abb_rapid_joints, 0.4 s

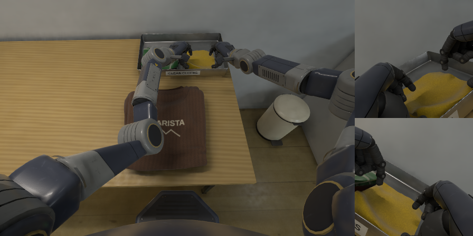R joints 32 76 -111 54 81 -4 24, 726 -160 868, 32 30 -90, 91 17 38, 28, tips 15 17 124, 15 78 125, 6 43 74, -10 41 65, -21 39 59. L joints -28 52 39 40 -161 37 145, 725 -53 870, 24 -45 -86, -89 24 -38, 30, tips 15 -16 124, 15 -78 125, 7 -43 74, -10 -40 66, -22 -40 58. Torso joints 584. Base. Head 0 60. Camera 101 -1 1428, 49 0 -87, 0 -100 0
T_ROB_R: MoveAbsJ [32.3,76.0,-111.4,53.6,81.4,-3.7,24.4], vmax, fine, tool0;
T_ROB_R: g_MoveTo 28.3;
T_ROB_R: Set_thumb [14.8,17.1,123.9];
T_ROB_R: Set_index [14.8,77.8,125.1];
T_ROB_R: Set_middle [6.0,42.9,74.0];
T_ROB_R: Set_ring [-10.1,40.7,64.7];
T_ROB_R: Set_little [-21.4,39.0,59.2];
T_ROB_L: MoveAbsJ [-27.6,52.3,38.9,39.7,-160.6,37.2,144.9], vmax, fine, tool0;
T_ROB_L: g_MoveTo 29.6;
T_ROB_L: Set_thumb [14.8,-15.8,124.1];
T_ROB_L: Set_index [15.2,-77.8,125.3];
T_ROB_L: Set_middle [6.6,-43.1,74.3];
T_ROB_L: Set_ring [-10.0,-40.0,65.6];
T_ROB_L: Set_little [-21.8,-39.9,57.9];
Set_torso [584.1];
Set_base [0.0,0.0,0.0];
Set_head [0.0,60.2];

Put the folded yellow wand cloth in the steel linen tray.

T_ROB_R: MoveAbsJ [32.0,77.0,-112.5,53.8,86.4,-3.9,21.2], vmax, fine, tool0;
T_ROB_R: g_MoveTo 29.1;
T_ROB_R: Set_thumb [14.7,15.7,125.0];
T_ROB_R: Set_index [14.7,77.6,125.2];
T_ROB_R: Set_middle [6.0,43.1,74.6];
T_ROB_R: Set_ring [-10.1,40.7,66.1];
T_ROB_R: Set_little [-21.0,39.1,59.1];
T_ROB_L: MoveAbsJ [-27.5,52.7,38.8,39.6,-161.7,37.9,146.2], vmax, fine, tool0;
T_ROB_L: g_MoveTo 29.5;
T_ROB_L: Set_thumb [14.8,-16.1,124.1];
T_ROB_L: Set_index [15.5,-77.8,125.5];
T_ROB_L: Set_middle [6.6,-43.2,74.5];
T_ROB_L: Set_ring [-10.1,-39.9,65.9];
T_ROB_L: Set_little [-20.9,-38.9,59.5];
Set_head [-0.1,60.2];
